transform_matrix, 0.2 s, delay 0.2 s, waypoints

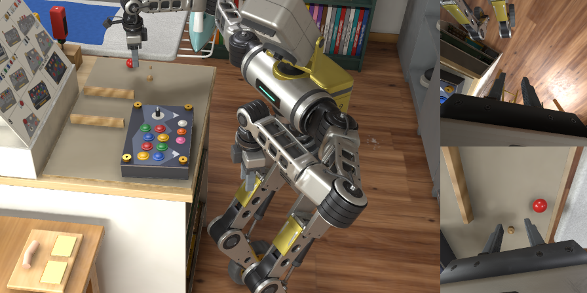R 262 -573 943, 0 1 -100, -35 -94 -1, 45. L 279 179 1017, 0 0 -100, 29 96 0, 34. Base. Camera 919 1088 2071, -40 -65 -65, -87 49 4
right matrix: 0.937 -0.349 -0.001 0.262 -0.349 -0.937 0.013 -0.573 -0.005 -0.012 -1.000 0.943; gripper: 0.045
left matrix: -0.958 0.287 0.001 0.279 0.287 0.958 -0.002 0.179 -0.001 -0.002 -1.000 1.017; gripper: 0.034
base: 0.000 0.000 0.000

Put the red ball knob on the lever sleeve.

right matrix: 0.999 -0.045 0.005 0.250 -0.045 -0.999 -0.002 -0.639 0.005 0.002 -1.000 0.927
left matrix: -0.960 0.281 0.000 0.278 0.281 0.960 -0.001 0.180 0.000 -0.001 -1.000 1.017
